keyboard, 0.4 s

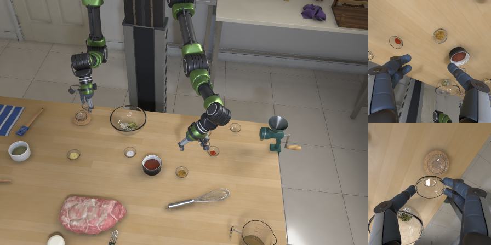R -414 1289 1276, -12 99 2, -46 -7 88, 52, tips 0 -35 145, 12 34 146, -12 35 146. L 93 1210 981, -11 97 23, -90 1 -44, 73, tips 0 46 145, 12 -44 147, -12 -45 147. Base. Camera 1412, 4 74 68, 100 -5 0

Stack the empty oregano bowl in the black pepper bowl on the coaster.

R> a35 f20 w6 i3 e4 l13 x15
